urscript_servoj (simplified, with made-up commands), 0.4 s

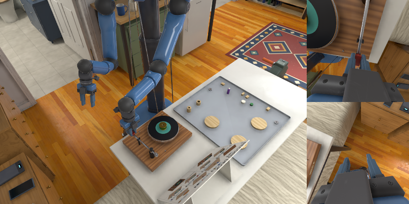R joints 6 10 121 0 -108 0, 524 -259 194, 38 -4 -92, -10 -100 0, 50. L joints -20 42 57 0 -99 71, 634 19 116, 0 0 -100, 78 -62 0, 17. Torso joints 727. Base. Camera 1297 312 1109, -66 -16 -73, -17 98 -6
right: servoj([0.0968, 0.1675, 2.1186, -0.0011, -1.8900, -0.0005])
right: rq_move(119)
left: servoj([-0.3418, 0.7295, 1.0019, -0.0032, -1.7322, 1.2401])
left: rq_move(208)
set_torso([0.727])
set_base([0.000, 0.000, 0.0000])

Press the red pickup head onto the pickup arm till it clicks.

right: servoj([0.0965, 0.1735, 2.1081, -0.0013, -1.8880, -0.0004])
left: servoj([-0.3413, 0.7340, 0.9426, -0.0012, -1.6832, 1.2399])
left: rq_move(255)
set_base([0.000, 0.000, 0.0001])
